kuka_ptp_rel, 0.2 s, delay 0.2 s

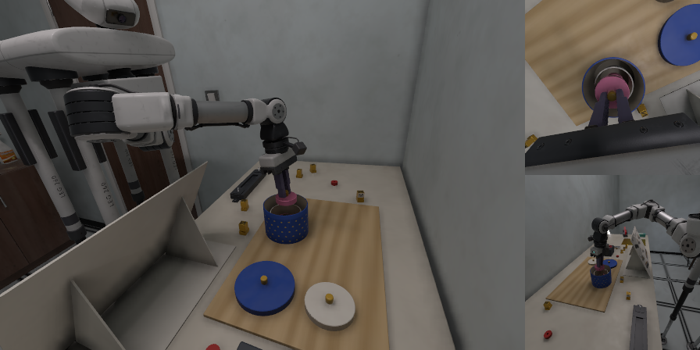R joints 62 108 -91 119 -82 78 -107, 687 -15 142, 13 -3 -99, -27 -96 0, 15. Torso joints 671. Base. Camera 874 -580 461, -37 84 -40, 93 37 -9

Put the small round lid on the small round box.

PTP_REL {A1 -0.45, A2 -1.64, A3 -3.04, A4 0.70, A5 -3.15, A6 -1.79, A7 1.17}
GRIP(12.5)
